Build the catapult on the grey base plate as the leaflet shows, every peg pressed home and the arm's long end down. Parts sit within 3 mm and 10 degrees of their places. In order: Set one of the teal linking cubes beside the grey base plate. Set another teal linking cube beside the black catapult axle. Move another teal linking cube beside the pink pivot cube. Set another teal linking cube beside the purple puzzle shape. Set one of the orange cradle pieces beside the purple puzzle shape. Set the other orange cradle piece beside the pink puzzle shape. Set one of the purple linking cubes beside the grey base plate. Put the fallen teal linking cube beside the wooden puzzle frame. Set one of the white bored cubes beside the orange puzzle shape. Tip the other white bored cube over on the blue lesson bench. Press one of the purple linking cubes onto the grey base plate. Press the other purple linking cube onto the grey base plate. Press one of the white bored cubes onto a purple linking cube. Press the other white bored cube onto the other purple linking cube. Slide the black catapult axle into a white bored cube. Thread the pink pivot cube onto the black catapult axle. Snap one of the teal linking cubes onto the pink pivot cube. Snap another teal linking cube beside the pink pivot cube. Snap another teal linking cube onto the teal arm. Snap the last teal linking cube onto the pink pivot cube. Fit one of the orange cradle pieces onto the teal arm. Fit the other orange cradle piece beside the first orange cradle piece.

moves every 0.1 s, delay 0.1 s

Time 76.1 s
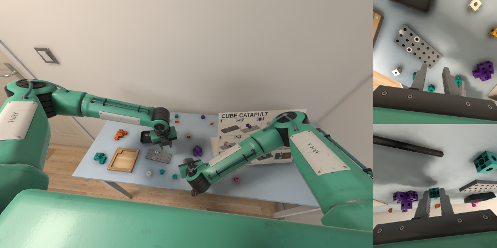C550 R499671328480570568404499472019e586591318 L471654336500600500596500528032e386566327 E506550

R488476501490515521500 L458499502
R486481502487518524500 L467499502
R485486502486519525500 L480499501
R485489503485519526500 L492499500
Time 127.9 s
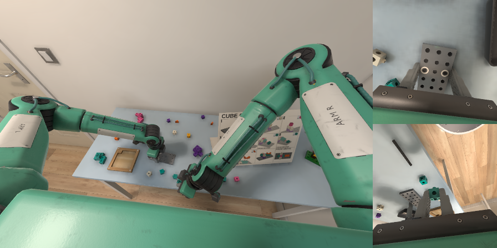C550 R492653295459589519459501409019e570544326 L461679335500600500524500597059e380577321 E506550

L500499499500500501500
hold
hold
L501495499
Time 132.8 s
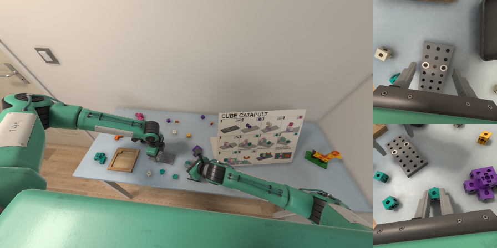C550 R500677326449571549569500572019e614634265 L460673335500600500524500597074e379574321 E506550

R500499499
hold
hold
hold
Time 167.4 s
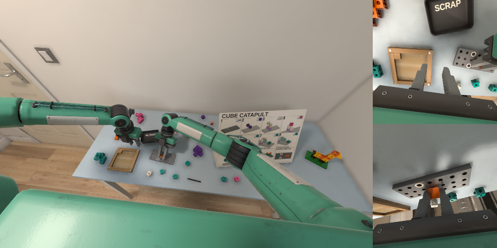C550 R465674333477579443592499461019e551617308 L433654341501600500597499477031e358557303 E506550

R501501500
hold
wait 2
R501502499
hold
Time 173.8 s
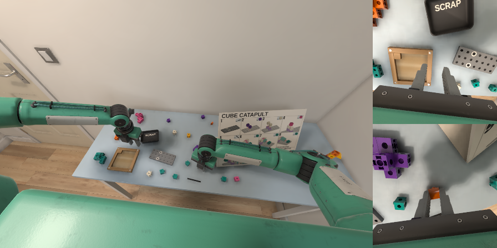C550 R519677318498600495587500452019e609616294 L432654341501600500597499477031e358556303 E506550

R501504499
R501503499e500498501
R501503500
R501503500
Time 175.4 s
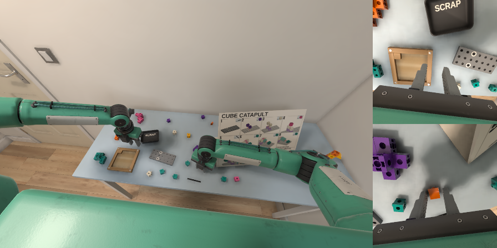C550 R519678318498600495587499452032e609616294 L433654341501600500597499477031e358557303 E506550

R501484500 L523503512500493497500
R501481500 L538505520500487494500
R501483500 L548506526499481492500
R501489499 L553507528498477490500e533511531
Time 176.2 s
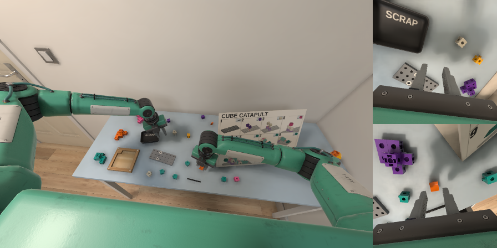C550 R519670319498600495587500451032e609613296 L468660360524597500592477533031e377565321 E506550

L551506526491469485500e529521515
L550506526489470486500e531523514
L550506526488471486500e534526513
L551505527487472486500e534526510
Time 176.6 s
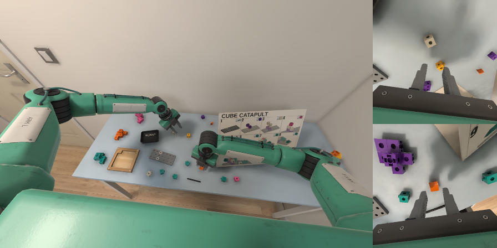C550 R519670318498600495587499452032e609613296 L490663372544590500561470573031e390574328 E506550

L552505528485473486500e539529509
L553506529484474486500e544530508
L553506529484476487500e548530505
L551505528486480488500e553529504
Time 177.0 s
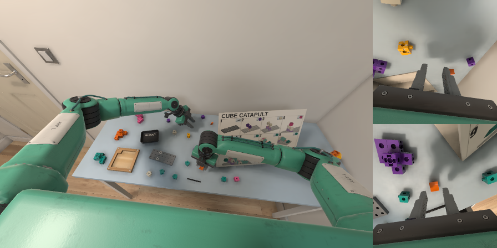C550 R519670318498600495587499452032e609613296 L510666383559581501526480595031e407586332 E506550

L548505526488484490500e555525501
L538504521491489493500e551518500
L527503515495493496500
L514501508498496498500
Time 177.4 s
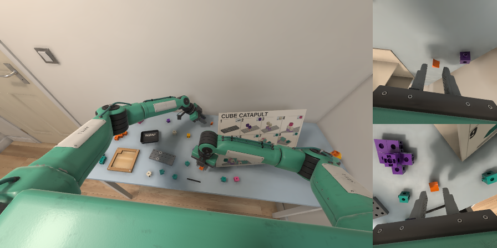C550 R518670318498600495587500452032e609613296 L532669395570571501499499600031e428596333 E506550

L504500502
hold
hold
hold
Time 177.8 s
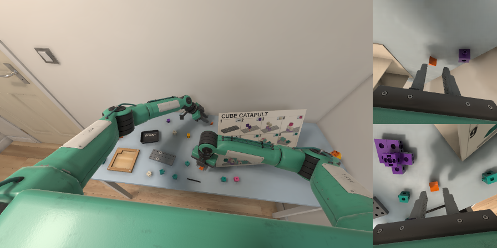C550 R519670318498600495587500452032e609613296 L534670397571571502497500600031e434597333 E506550

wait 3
R499500500 L498498498
hold
R499499499
L499499499
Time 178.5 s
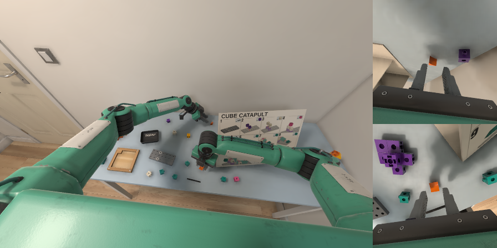C550 R518671319498600495587500452032e609613296 L534669397571571502497500600031e433597333 E506550

hold
L502502498
L508506497500499500500
L513510496500498500500
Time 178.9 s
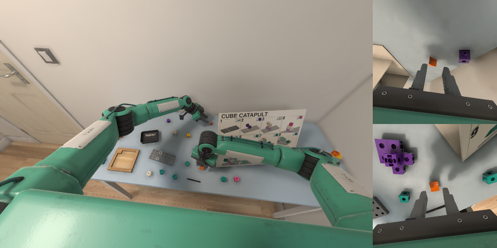C550 R518670318498600495587500452032e609613296 L535670397571571502497500600031e434597333 E506550

L515512496500498500500
L513512497
L511510498500499499500
L507506499
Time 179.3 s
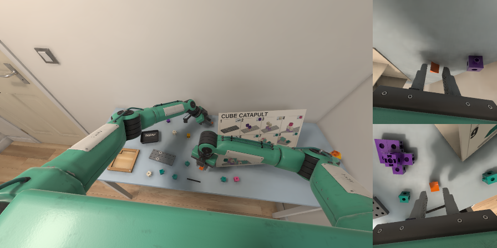C550 R518670318498600495587500452032e608613296 L540676396571571503495500600031e441601331 E506550

L503502499
hold
hold
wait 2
R500499499500500500468 L499498499500500500468
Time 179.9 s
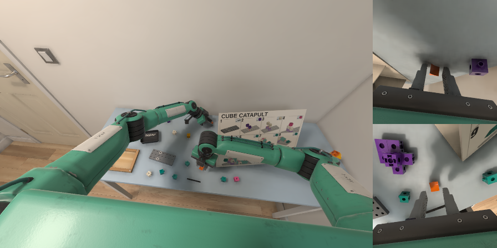C550 R518670318498600495587500452032e609613296 L542677396571570504494500600031e444603330 E506550

hold
hold
R499500499
L500494498
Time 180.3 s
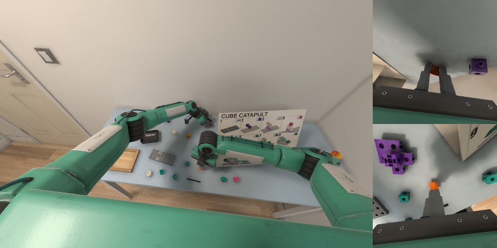C550 R518670318498600495587500452000e609613296 L542677396571570504494500600018e444602330 E506550

L500483498
L494475496497496500500
L483473489488489500500e467479510
L473476481481483499500e458477509
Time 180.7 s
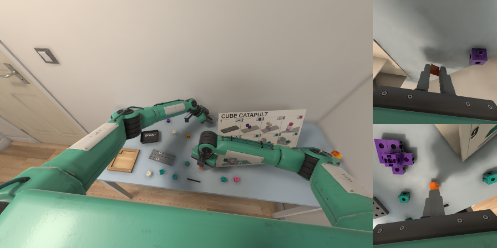C550 R518671318497600495587500452000e608613296 L541671395571570504492502600018e439599332 E506550

L468481477477480499500e456479505
L466485476475478499500e458481501
L465488476474477499500e461482499
L465490476474477500500
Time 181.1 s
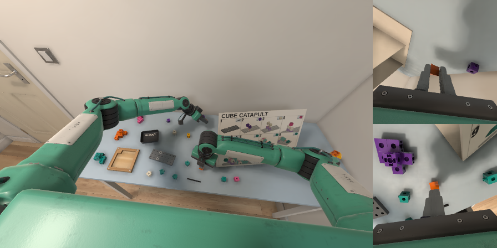C550 R518670318498600495587500452000e609613296 L529663387571571502464533587018e419588335 E506550

L465493475473477500500
L466494475474478500500
L465495475474478500500e469484493
L465497475474477501500
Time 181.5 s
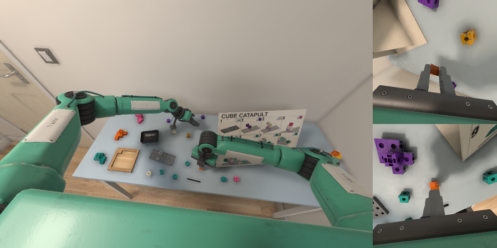C550 R518671318498600495587500452000e609613296 L513660377570571499439561551018e403580332 E506550

L466497476475477501500
L466498476475477501500
L466499476475477502500
R494499501501500502500 L466500476474477502500e476485488
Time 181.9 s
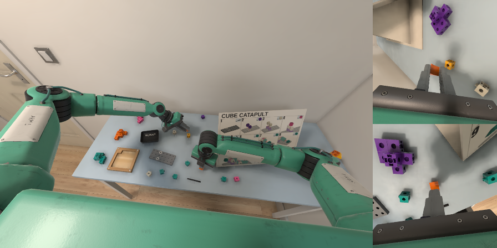C550 R518670318498600495587500452000e609613296 L498659366570571496429570501018e389572328 E506550

R481499505503499504500 L466501476474477502500e477487487
R464500511507498508500 L466502476475478502500e473496482
R448501516511497514500 L466503475475478502500e472503479
R439500519514497519500 L466505475475477503500e472504477
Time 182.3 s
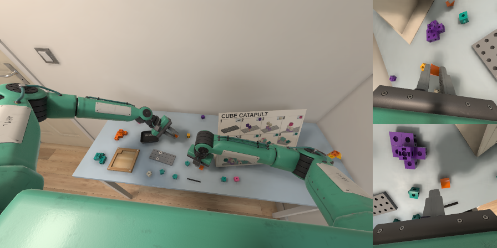C550 R510670321491600500588508453000e604615297 L483659356570571493435559451018e377567321 E506550

R436498520517496521500 L466506476475477503500e474503477
R436497520518496521500 L467507477475478503500e477503478
R437497520517496520500 L469509477476478504500e478505477
R445497517514497517500 L472511479478480504500e482508479
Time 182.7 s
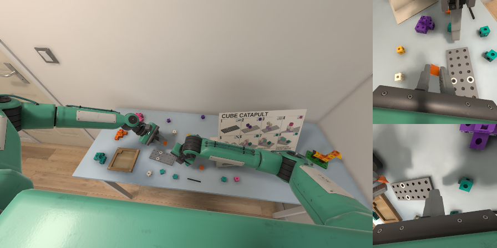C550 R483671330463591520583542464000e593622297 L468662346570571490457530415018e366568311 E506550

R459497512510498511500 L476512482481483503500e487506484
R475498508506499507500 L483513486487486502500e491506488
R490499504 L492514489494488501500e493510489
R499499501 L498512491498491500500e495511491
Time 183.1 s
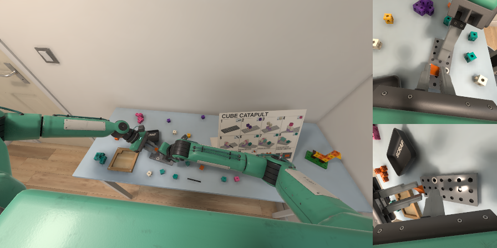C550 R464670336447579531575561475000e584628296 L458668339569571488481502402018e359570303 E506550

Le498506496
L501500498500499500500
hold
hold
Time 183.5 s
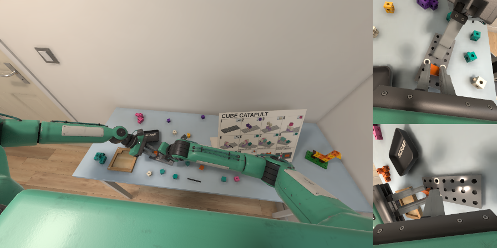C550 R463670336446578532575561475000e583628296 L457671337570571493490500401018e358573300 E506550

hold
hold
hold
R501499498 L502499500
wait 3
R507501498 L506500498500502500500
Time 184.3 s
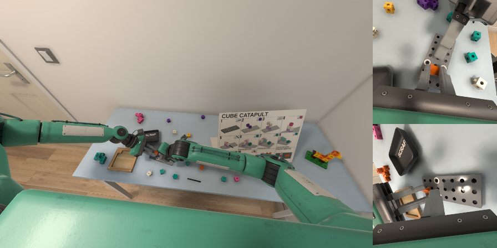C550 R463670336446578532575562475000e583628296 L457671337570571493489500401018e358573301 E506550

R512502496501500499500 L511502497499504500500
R513503496 L512504496499505500500
R510502497 L509504497499504500500
R505501497 L504502498500502500500
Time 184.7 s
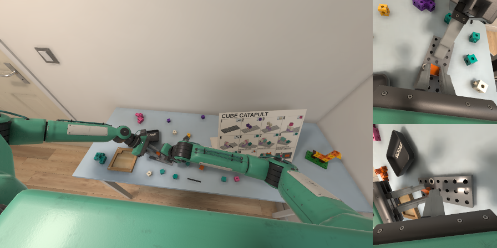C550 R467671335447578532575561475000e586628294 L460672336570571489486499401018e360574303 E506550

L502500499
hold
hold
L500500499500501501500
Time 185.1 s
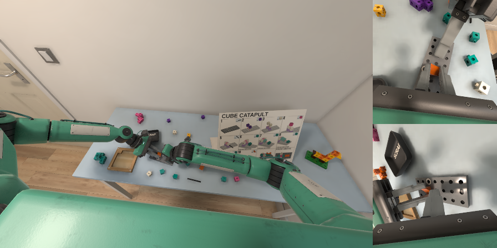C550 R468672335447578532575561476000e587629294 L461673336570570487483499402018e361575304 E506550

hold
L500500499
L500500499
L501500499
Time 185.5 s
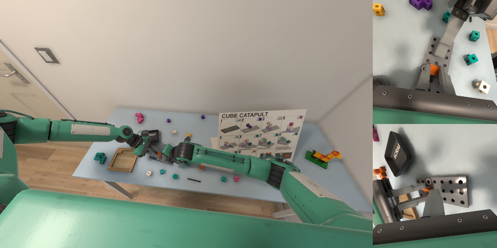C550 R468672335447578532575561475000e587628294 L461674336569571486482499402018e362575305 E506550

hold
L501500499
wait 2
L500500499500500500500
hold
L501500499500498502500
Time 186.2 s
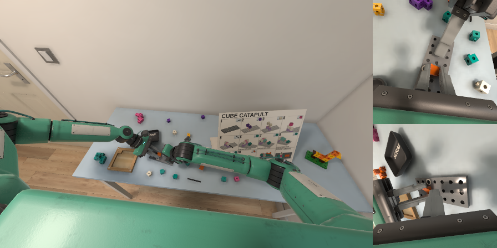C550 R468672335447578532575561475000e587628294 L461674336569571486482499402018e362576305 E506550

L501501499500497503500
L501502499
L501503499
L501504499
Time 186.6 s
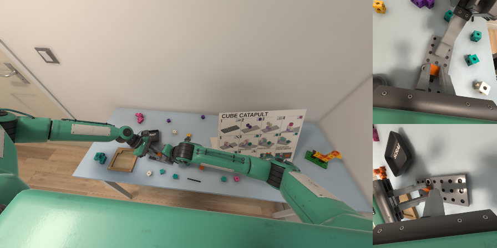C550 R468672335447578532575561475000e587629294 L461674336568572488484498401018e362575305 E506550

L501505499
hold
R501499500
L500503499
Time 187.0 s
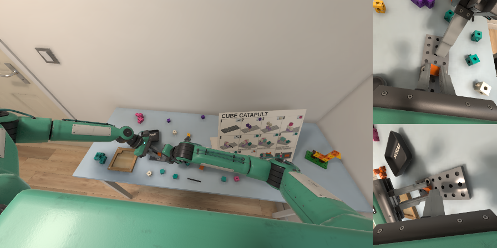C550 R468672335447578532575561476000e587629294 L461675336568572488484498401018e362575306 E506550

L500502499
hold
hold
L501501499500504501500
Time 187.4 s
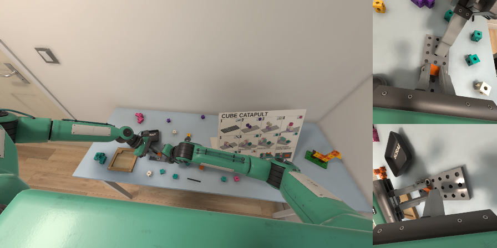C550 R468672335447578532575561475000e587628294 L461675336568572488484498401018e362575306 E506550

L501499499500508500500
L501499499500509500500
L501499499500509500500
L501499498500506500500
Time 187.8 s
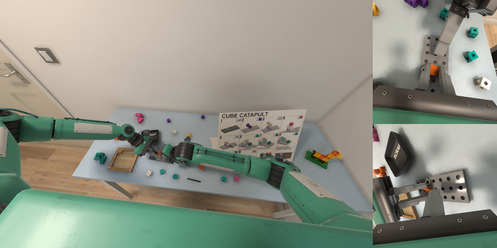C550 R468672335447578532575561475000e587628294 L461675336567572481474498403018e363576306 E506550

hold
hold
R500502499500496500500
R500504499500493499500e502491509
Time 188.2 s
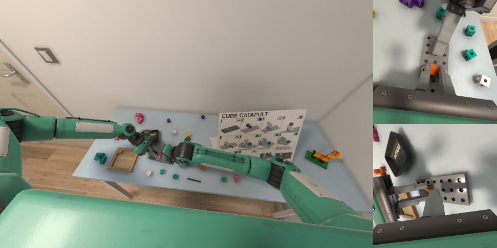C550 R468672335447578532575561475000e587628294 L461675336566572478470498404018e364576307 E506550

R501505500e501493507
R501505499500498500500
R500503499
hold
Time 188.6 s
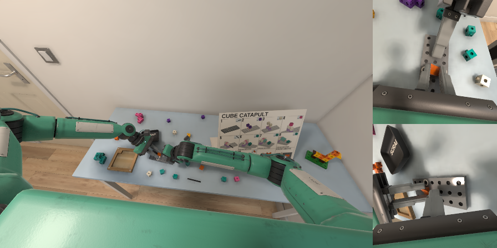C550 R468674335446579528577560481000e588626296 L461675336566572478471498404018e364576307 E506550

hold
R501499499
hold
R501501499
R501503499
R501504499
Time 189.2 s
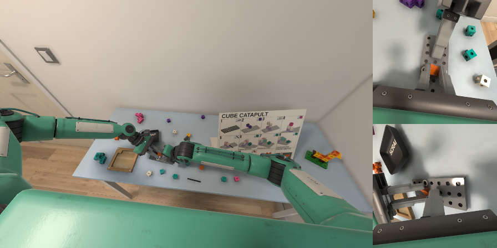C550 R468675335445579528577560481000e588626296 L461675336566572478471498404018e364576307 E506550

R501499499
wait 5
R500500499
R500501499
L501498499
L501497499
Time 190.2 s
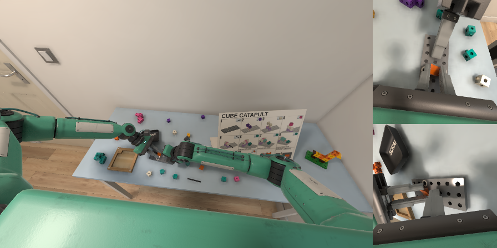C550 R468675335445579528577560481000e588627296 L461675336566572478471498404018e364576307 E506550

L501496499
L501495499
R501502499 L501495499
L501496499
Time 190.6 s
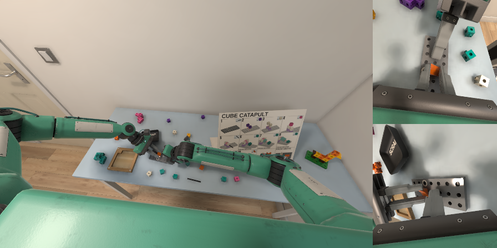C550 R468675335445579528577561481000e588627295 L461673336566572478471498404018e364575307 E506550

L501496499
L500496499
R500500499 L500495499
R500499499 L501495499
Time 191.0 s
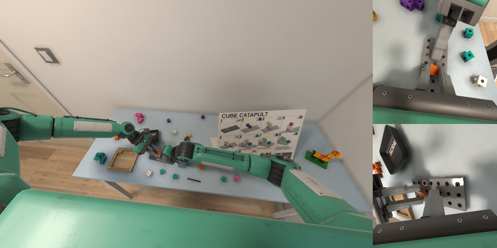C550 R468675335445579528577561481000e588627296 L461672336566572478471498404018e363575307 E506550

R501495499
R501492499
R501494499
hold
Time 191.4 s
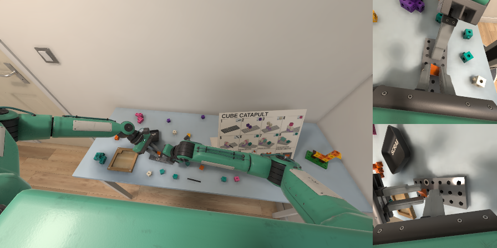C550 R468673335445579528577560481000e588626296 L461671336566572478471498404018e363574306 E506550

hold
R501494499 L498486501502502500500
R501488499 L495472503505504499500
R501487499 L487462510512510497500
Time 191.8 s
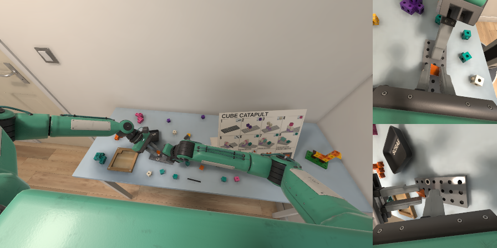C550 R468672335445579528577560481000e588626296 L460667336566572479469500405018e362573306 E506550

R500489499 L478458517519516495500e481484479
R500493499 L472462522524519494500e483487479
L470470524526521494500
L470477525526521495500
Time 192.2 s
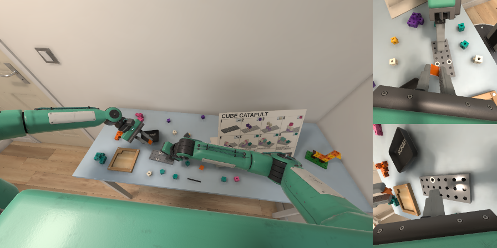C550 R468668335446579528577560481000e588625297 L450651345567573485449531420018e355566297 E506550

L470482525526521496500
L470488525526522497500
L469491525527522497500
L469494525527522497500
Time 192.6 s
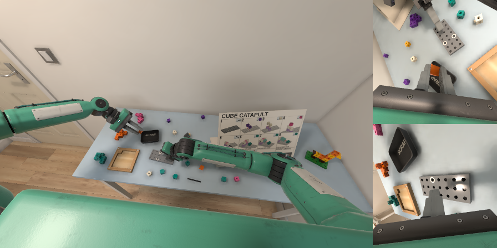C550 R468668335445579528577560481000e588625297 L436645356568573492431559458018e350566291 E506550

L469497525527521498500
L469500525528521499500e500504499
L469503525528521500500e502504503
L469505525527521500500
